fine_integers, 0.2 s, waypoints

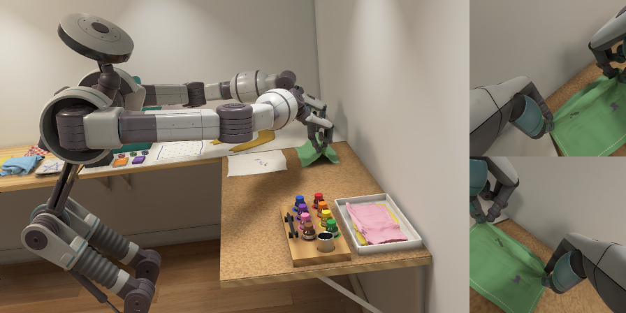R 893 228 69, 0 1 -100, 99 11 0, 0, tips 21 45 153, 25 65 155, 9 56 78. L 909 431 92, 1 0 -100, -99 15 -1, 0, tips 21 -42 153, 26 -59 153, 9 -56 78. Base. Camera 589 -1621 759, -3 94 -34, 99 -2 -13
89269,22832,6936,-20975,-23312,-167,0,2081,4488,15324,2500,6493,15458,888,5604,7819,90901,43120,9239,-20452,23802,-100,0,2063,-4209,15321,2589,-5926,15338,886,-5558,7830,0,0,0

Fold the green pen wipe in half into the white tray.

89269,22832,8936,-21146,-23136,-165,0,2180,5468,15026,2601,5687,15166,889,5611,7816,90901,43120,10739,-20563,23709,-99,0,2294,-5667,14874,2816,-4758,14894,889,-5479,7878,-58,-38,1
